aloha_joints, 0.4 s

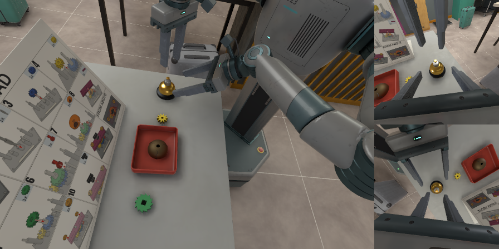R joints 123 45 -115 126 -72 77 160, 477 -215 158, 0 0 -100, 100 6 0, 45. L joints 87 15 -101 132 -148 59 -109, 454 -170 76, 34 -69 -64, -89 -45 0, 98. Torso joints 654. Base. Camera 856 138 553, -50 -30 -81, -69 71 16
[1.512, 0.256, -1.763, 2.306, -2.579, 1.035, -1.894, 0.76, 2.150, 0.783, -2.005, 2.194, -1.250, 1.344, 2.796, 0.35, 0.654, 0.000, 0.000, 0.000]

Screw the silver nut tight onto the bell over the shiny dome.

[1.551, 0.288, -1.742, 2.364, -2.537, 1.052, -1.885, 0.76, 2.185, 0.785, -1.979, 2.170, -1.195, 1.384, 2.771, 0.35, 0.654, 0.000, 0.000, 0.000]
